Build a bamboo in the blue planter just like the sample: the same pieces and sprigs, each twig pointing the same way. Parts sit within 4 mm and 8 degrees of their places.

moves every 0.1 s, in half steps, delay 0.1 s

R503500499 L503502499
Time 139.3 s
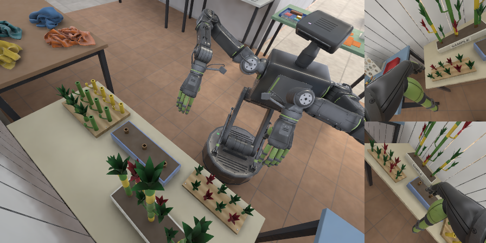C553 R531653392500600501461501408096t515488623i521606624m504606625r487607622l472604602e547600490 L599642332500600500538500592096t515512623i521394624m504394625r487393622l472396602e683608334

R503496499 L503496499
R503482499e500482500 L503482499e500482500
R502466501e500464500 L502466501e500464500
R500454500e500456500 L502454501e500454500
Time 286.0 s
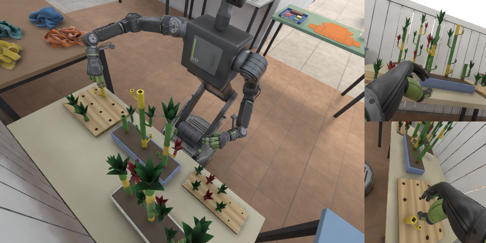C553 R408685449501600500526499403037t515521625i524573626m506573625r490540566l479539560e447632527 L559701373406534503523555580028t514475625i524432625m506431625r490459566l479460559e631672454

R478546524
R492532509
R498518501
hold
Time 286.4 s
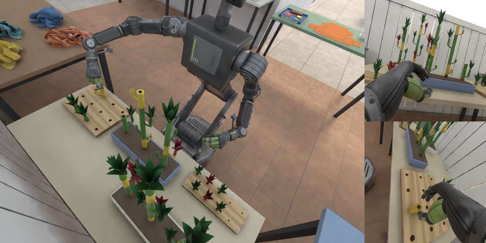C553 R403693453500600499526499403037t515521625i524573626m506573625r490540566l479539560e448636526 L558701373406534503523555580028t514475625i524432625m506431625r490459566l479460559e631672454

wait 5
R500500497
hold
R500502497
hold
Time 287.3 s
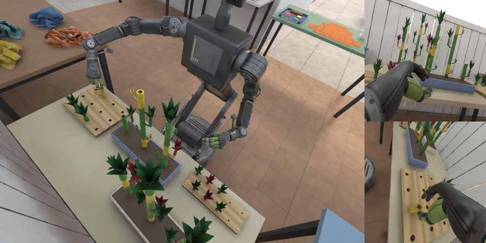C553 R403693453500600500526500403037t515521625i524573626m506573625r490540566l479539560e448636526 L558701373406534503523555580028t514475625i524432625m506431625r490459566l479460559e631672454

hold
R500516497
R500530497
R500538497
R499538498t500506500i500493500m500495500
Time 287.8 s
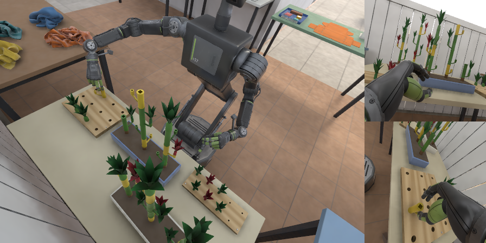C553 R403696453500600500526500403037t515521625i524573626m506573625r490540566l479539560e448638525 L559701373406534503523555580028t514475625i524432625m506431625r490459566l479460559e631672454

R500534500
R502526499i500493500m500495500
R502514499t500505500i500493500m500495500
R502506499t500505500i500493500m500495500
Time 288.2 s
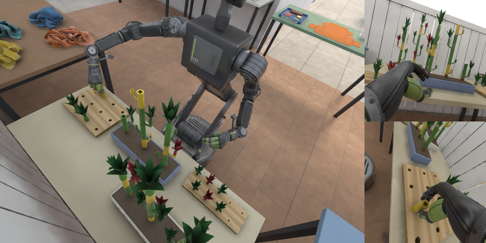C553 R403703453500600500526500403027t515526625i524567626m506569625r490540566l479539560e448642523 L558701373406534503523555580028t514475625i524432625m506431625r490459566l479460559e631672454

Rt500505500i500493500m500495500
Rt500500499i499499499m500495500
Ri499499499m500495500
Rm500495500
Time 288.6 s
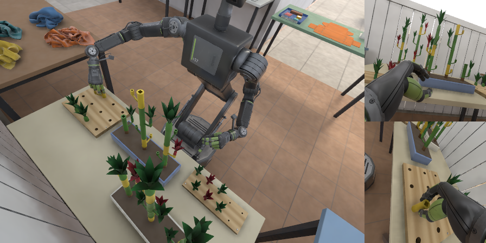C553 R403704453500600500526500403020t514527625i525562627m506562625r490540566l479539560e448642523 L559701373406534503523555580028t514475625i524432625m506431625r490459566l479460559e631672454

Rt501503500i500497500m501500500
Rt501508499i499496499m500499499r500500499l500500499
Rt501512497i499494498m500498498r500500497l500500497
R500498500t501512497m500496498l501500497
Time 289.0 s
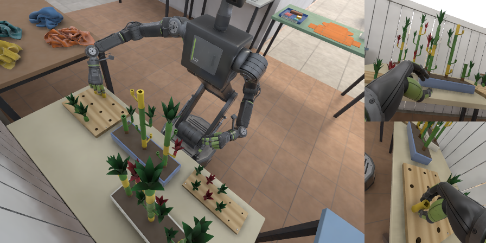C553 R403704453500600500526500403019t515527625i524562626m506560625r490540566l479539560e448642523 L559701373406534503523555580028t514475625i524432625m506431625r490459566l479460559e631672454

R499484498i499493498m500495498r500500497e495484504
R500470497i499492498r500500497l501501497
R500466497t501511498
R499472498r500500497
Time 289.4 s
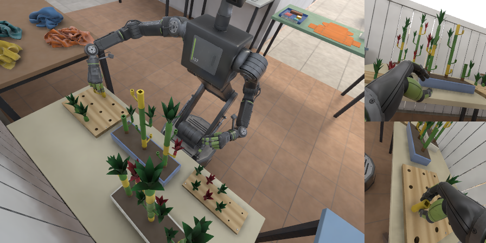C553 R403702453500600500526500403018t515528624i524562626m506560625r490540563l479539557e448639524 L558701373406534503523555580028t514475625i524432625m506431625r490459566l479460559e631672454

R499484498t501512497r500500497l500500498
Rl500500498
R502500499t501513497r500501497l500500498
Rl500501498
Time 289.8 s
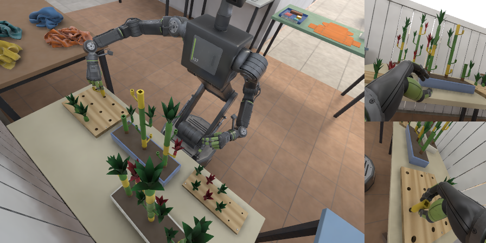C553 R403696453500600500526500403017t514528625i524561626m506560625r490540559l479540553e447637525 L558701373406534503523555580028t514475625i524432625m506431625r490459566l479460559e631672454

Rt502513497
hold
R502500499r499502499l500501499
R503486495
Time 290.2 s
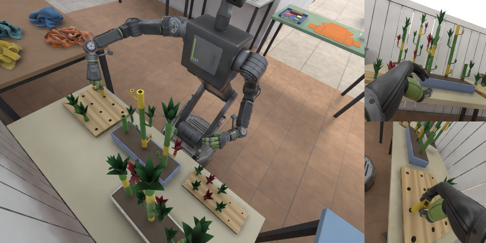C553 R403696453500600500526500403017t514528625i524561626m506560625r490541557l479541551e447637525 L558701373406534503523555580028t514475625i524432625m506431625r490459566l479460559e631672454

R508468485500502500500
R525456461500510500500
R541452437500516500500
R552450422499522498500
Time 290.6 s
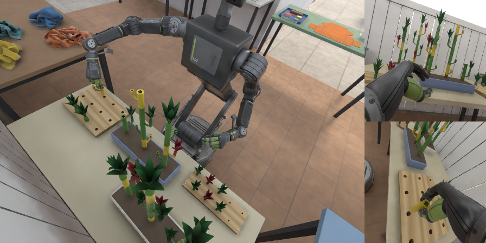C553 R406690449500600500523500403017t515528625i524561626m506560625r490542556l478542551e447635525 L558701373406534503523555580028t514475625i524432625m506431625r490459566l479460559e631672454

R555448417499528498500
R557448415499530498500
R557448415497530500500
R557448415497530500500
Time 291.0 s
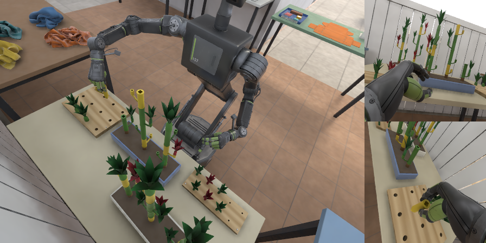C553 R417679431500600500504500400017t515528625i524561626m506560625r490542556l478542551e445634523 L558701373406534503523555580028t514475625i524432625m506431625r490459566l479460559e631672454

R555448417497530497500
R556448414497530497500
R556448414499530498500
R555448417500530500500
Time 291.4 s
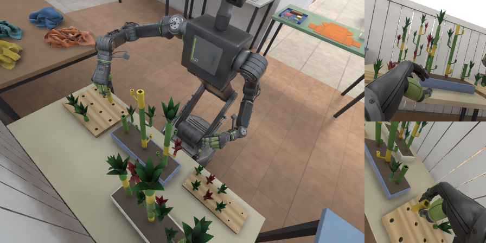C553 R430667413500600498481498402017t515528625i524561626m506560625r490542556l478542551e442640509 L558701373406534503523555580028t514475625i524432625m506431625r490459566l479460559e631672454

R557448415498530501500
R555450417497528500500
R552452422499526498500
R544462434500520500500
